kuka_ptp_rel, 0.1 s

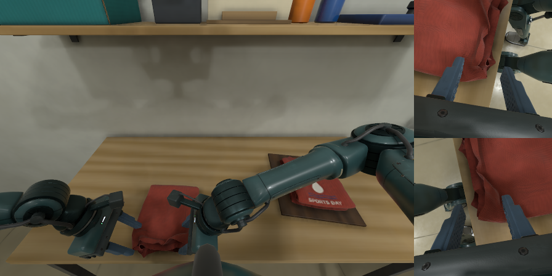R joints 84 22 -106 128 -119 54 23, 277 55 873, 4 48 -88, 100 -1 4, 50. L joints 91 81 -117 141 -96 49 -34, 275 191 873, 5 -46 -88, -100 -2 -4, 50. Torso joints 378. Base. Head 0 38. Camera 116 0 1318, 79 0 -62, 0 -100 0

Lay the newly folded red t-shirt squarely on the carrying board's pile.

R: PTP_REL {A1 -0.12, A2 -0.55, A3 -0.22, A4 -0.31, A5 -0.35, A6 0.46, A7 0.27}
L: PTP_REL {A1 -0.39, A2 -0.39, A3 -0.21, A4 0.03, A5 -1.40, A6 -0.16, A7 0.87}
